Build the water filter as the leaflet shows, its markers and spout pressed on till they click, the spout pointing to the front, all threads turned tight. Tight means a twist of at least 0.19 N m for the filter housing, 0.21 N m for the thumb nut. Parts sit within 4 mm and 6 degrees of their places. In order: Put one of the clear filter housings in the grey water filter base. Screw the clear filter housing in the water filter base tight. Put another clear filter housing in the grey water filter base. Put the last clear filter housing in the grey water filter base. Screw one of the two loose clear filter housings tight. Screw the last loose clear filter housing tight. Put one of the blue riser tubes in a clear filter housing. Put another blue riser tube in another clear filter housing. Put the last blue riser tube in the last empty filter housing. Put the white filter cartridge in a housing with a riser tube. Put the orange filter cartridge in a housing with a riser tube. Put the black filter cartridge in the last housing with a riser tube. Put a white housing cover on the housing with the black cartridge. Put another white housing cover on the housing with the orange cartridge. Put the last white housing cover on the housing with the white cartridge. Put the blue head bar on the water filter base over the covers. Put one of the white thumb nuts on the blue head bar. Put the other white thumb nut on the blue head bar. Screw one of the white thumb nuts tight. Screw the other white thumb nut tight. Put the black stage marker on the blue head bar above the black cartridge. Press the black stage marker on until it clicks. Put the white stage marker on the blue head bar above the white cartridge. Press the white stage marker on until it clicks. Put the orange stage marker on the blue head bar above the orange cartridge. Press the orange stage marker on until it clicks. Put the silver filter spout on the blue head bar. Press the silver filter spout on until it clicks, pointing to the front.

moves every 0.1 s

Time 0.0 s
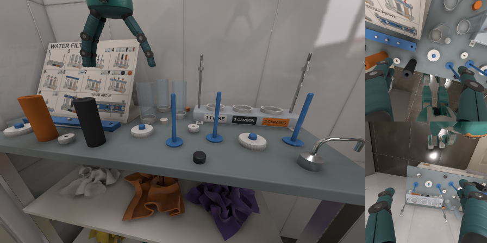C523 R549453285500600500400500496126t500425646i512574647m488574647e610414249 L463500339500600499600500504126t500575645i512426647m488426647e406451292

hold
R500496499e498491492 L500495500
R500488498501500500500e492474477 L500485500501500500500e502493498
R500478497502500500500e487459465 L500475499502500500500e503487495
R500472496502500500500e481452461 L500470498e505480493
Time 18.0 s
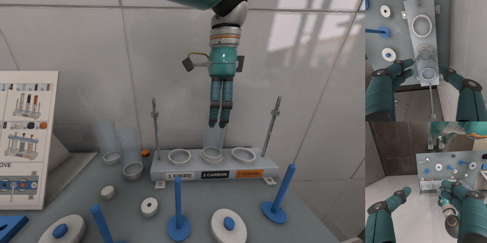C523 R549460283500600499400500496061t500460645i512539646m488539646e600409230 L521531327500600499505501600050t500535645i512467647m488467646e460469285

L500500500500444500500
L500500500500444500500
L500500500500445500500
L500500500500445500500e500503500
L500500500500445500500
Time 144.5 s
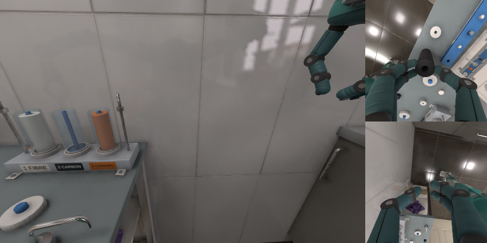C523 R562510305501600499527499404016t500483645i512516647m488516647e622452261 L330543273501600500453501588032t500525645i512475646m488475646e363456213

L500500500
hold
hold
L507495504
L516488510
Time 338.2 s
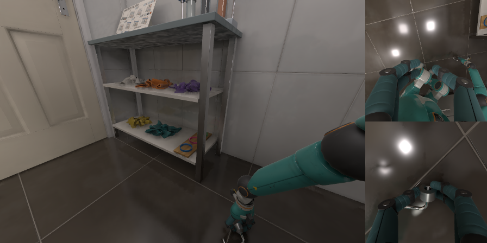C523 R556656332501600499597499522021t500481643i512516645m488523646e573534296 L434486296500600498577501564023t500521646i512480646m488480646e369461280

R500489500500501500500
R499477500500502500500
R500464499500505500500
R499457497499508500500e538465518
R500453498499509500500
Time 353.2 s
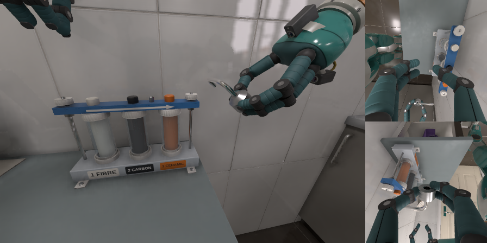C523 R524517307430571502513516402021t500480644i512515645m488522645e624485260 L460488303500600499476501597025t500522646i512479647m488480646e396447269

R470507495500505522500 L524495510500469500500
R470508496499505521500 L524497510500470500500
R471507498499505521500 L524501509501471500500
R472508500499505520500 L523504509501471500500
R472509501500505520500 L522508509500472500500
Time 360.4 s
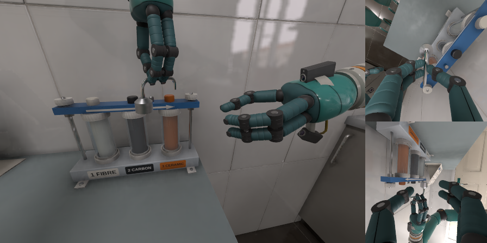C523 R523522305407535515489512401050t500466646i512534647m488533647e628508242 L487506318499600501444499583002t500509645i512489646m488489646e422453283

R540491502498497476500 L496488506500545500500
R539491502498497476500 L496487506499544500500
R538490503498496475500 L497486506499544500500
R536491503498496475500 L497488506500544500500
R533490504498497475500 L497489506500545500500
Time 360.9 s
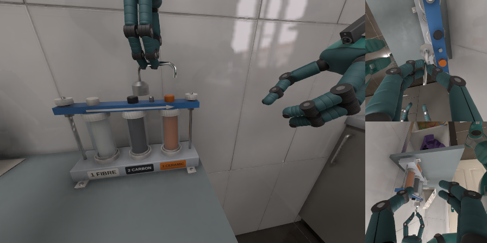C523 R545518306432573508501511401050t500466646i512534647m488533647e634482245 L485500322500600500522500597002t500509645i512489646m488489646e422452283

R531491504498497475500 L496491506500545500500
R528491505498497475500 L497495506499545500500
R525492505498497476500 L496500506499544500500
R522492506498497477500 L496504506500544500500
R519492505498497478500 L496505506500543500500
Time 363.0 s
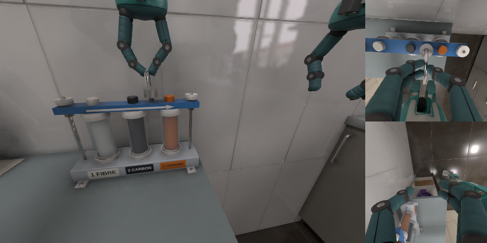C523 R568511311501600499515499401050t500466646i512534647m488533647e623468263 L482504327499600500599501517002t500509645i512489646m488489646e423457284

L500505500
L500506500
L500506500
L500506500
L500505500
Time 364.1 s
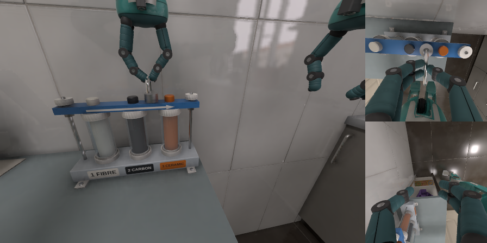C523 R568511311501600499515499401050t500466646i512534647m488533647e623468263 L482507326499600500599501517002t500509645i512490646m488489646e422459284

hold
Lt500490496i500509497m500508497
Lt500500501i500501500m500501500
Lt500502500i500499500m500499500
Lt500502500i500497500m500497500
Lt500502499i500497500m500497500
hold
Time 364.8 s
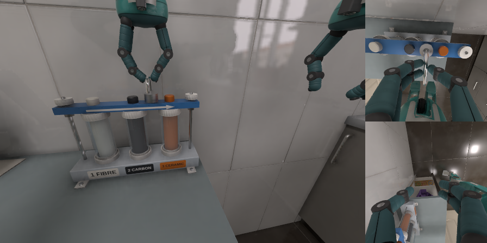C523 R568511311501600499515499401050t500466646i512534647m488533647e623468263 L482507326499600500599501517008t500512646i512486647m488486646e422459284

Li500499500
Lt500503500m500501500
L499502503m500501500
L498506508499500499500m500500501
L498510511m500499500
L498513513t500501500
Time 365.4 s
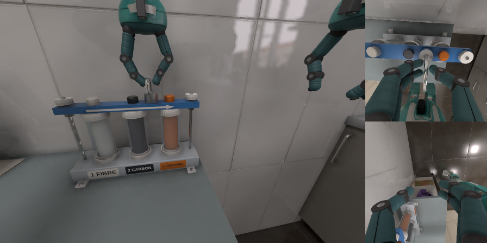C523 R568511311501600499515499401050t500466646i512534647m488533647e623468263 L482510330500600499599500517012t500515645i512486647m488486647e423460284

L498514512
L498513508
L499509505
L500505502
hold
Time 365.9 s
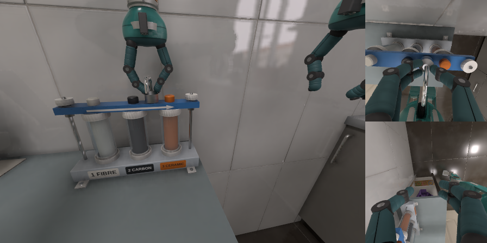C523 R568511311501600499515499401050t500466646i512534647m488533647e623468264 L481514333500600499599500517013t500516645i512485646m488485646e425463285

hold
hold
hold
L501504500500499500500
L501506500
L501508500
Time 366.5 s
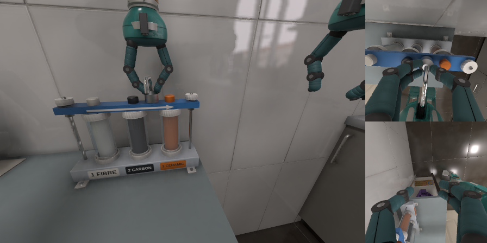C523 R568511311501600499515499401050t500466646i512534647m488533647e623468264 L481515333500600499598500518013t500516645i512485646m488485646e425463285

L501511500
L501513500m500501501
L501514500t500499500i500500501m500500501
L501514500t500495498i500503499m500503499
L501515500
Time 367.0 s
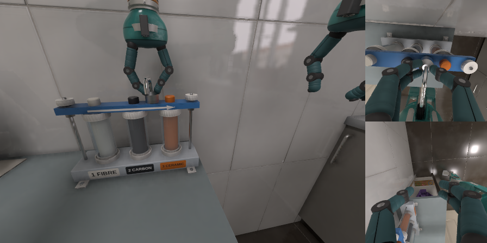C523 R568511311501600499515499401050t500466646i512534647m488533647e623469264 L481515334500600500598500518013t500515645i512485646m488485646e425463286

hold
hold
hold
L500507500
L500501500
L500500500t500498500i500501501m500501501
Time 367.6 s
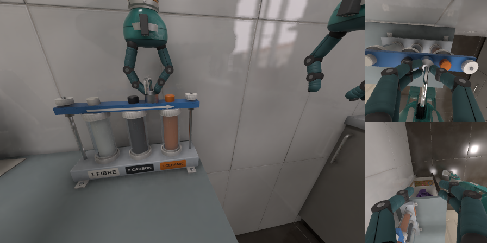C523 R568511311501600499515499401050t500466646i512534647m488533647e623468264 L481515333499600499598501518013t500515645i512485645m488485645e425463285

Lt500503500i500497501m500497501
Lt500507501i500495501m500495501
Lt500507501i500494501m500494501
L500500500t500507501
Lt500503500m500498500
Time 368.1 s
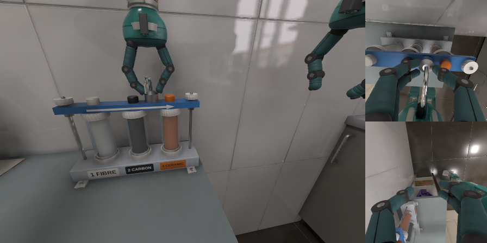C523 R568510311501600499515499401050t500466646i512534647m488533647e623468263 L481515333500600499598500518024t500522646i512480647m488480647e425463285

Lt500501500i500499500
L500500500t500503500i500496500m500496500
L500494500t500511500i500488500m500488500
L500485499t500520500i500480500m500480500
L500477496t500518500i500481500m500481500
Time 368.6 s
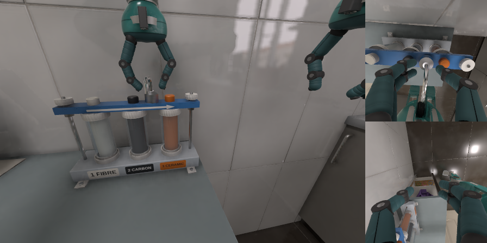C523 R568511311501600499515499401050t500466646i512534647m488533647e623468263 L481511333500600499598500518044t500532646i512470647m488470647e425461285

L500474491
L501474481
L501476471
L501480463
L501485461t500501500e482487492
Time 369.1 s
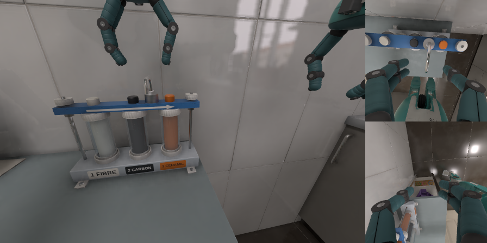C523 R568511311501600499515499401050t500466646i512534647m488533647e623468263 L482498321500600500598500518069t500543646i512457647m488457647e419454282

L502493468e486485492
L502500478499499499500e491490494
L501502489
L500502497499500500500
hold
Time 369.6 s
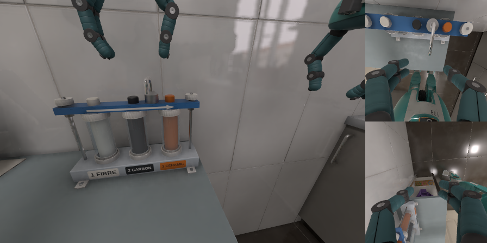C523 R568511311501600499515499401050t500466646i512534647m488533647e623468263 L482496311500600499598500518069t500544646i512457647m488457647e415450280

hold
hold
L500500500
hold
hold
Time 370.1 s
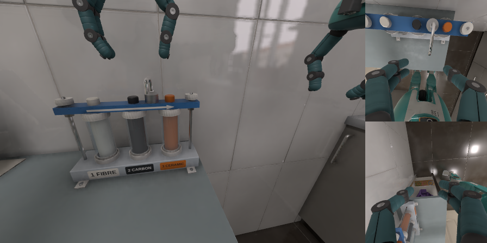C523 R568511311501600499515499401050t500466646i512534647m488533647e623468263 L482496311500600499598500518069t500544646i512457647m488457647e415450280

hold
hold
hold
hold
hold
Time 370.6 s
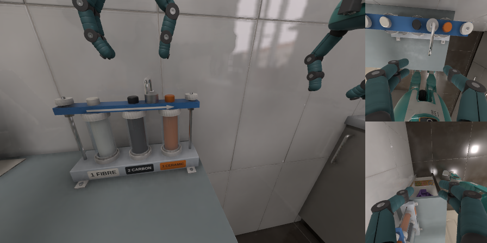C523 R568511311501600499515499401050t500466646i512534647m488533647e623468263 L482496311500600499598500518069t500544646i512457647m488457647e415450280

done
